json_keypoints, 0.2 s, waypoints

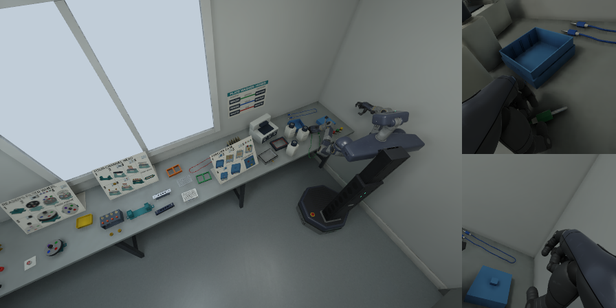R 529 -231 333, 43 28 -86, 87 14 48, 36, tips 15 12 112, 15 82 113, 6 43 74, -10 40 66, -21 39 59. L 624 66 17, 35 -14 -93, -36 -93 1, 14, tips 17 -26 107, 17 -68 107, 6 -44 75, -10 -40 66, -21 -39 60. Base. Camera -683 1164 1580, 59 -10 -80, -18 -98 -1
{"right": {"points": [477.8, -265.3, 435.8, 505.2, -235.0, 319.5, 553.7, -227.3, 346.4], "thumb": [15.1, 11.5, 111.5], "index": [14.9, 81.7, 112.6], "middle": [6.1, 43.3, 74.4], "ring": [-10.2, 40.4, 65.8], "little": [-21.2, 39.2, 59.3]}, "left": {"points": [582.1, 82.9, 128.1, 617.5, 50.4, 16.9, 629.7, 82.2, 16.7], "thumb": [17.1, -26.5, 106.5], "index": [17.2, -67.6, 107.2], "middle": [6.2, -43.5, 74.5], "ring": [-9.9, -39.9, 65.7], "little": [-21.0, -39.4, 59.7]}, "base": [0.0, 0.0, 0.000]}

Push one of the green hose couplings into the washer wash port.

{"right": {"points": [478.0, -265.1, 435.8, 505.3, -234.9, 319.5, 553.8, -227.1, 346.4], "thumb": [14.3, 11.7, 111.9], "index": [14.8, 81.8, 112.6], "middle": [6.1, 43.3, 74.5], "ring": [-10.2, 40.6, 65.2], "little": [-20.9, 39.2, 59.2]}, "left": {"points": [583.2, 84.2, 114.7, 618.7, 52.0, 3.4, 630.9, 84.0, 3.3], "thumb": [17.4, -26.3, 106.3], "index": [17.1, -67.6, 107.2], "middle": [6.3, -43.6, 74.8], "ring": [-9.9, -39.9, 65.4], "little": [-21.5, -39.4, 59.7]}, "base": [-0.1, 0.2, 0.000]}
